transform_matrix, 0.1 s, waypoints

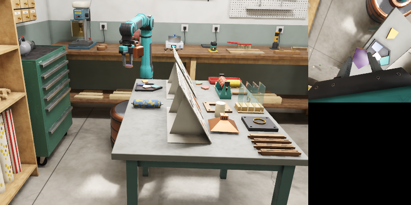R 382 -488 172, 0 0 -100, -2 100 0, 47. Base. Camera 1805 -1692 600, -65 67 -36, 71 70 2
matrix: -1.000 -0.022 0.004 0.382 -0.022 1.000 -0.001 -0.488 -0.004 -0.001 -1.000 0.172; gripper: 0.047
base: 0.000 0.000 0.000

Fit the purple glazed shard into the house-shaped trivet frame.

matrix: -1.000 -0.017 0.004 0.382 -0.017 1.000 0.000 -0.489 -0.004 0.000 -1.000 0.172; gripper: 0.034
base: 0.023 0.035 -0.035
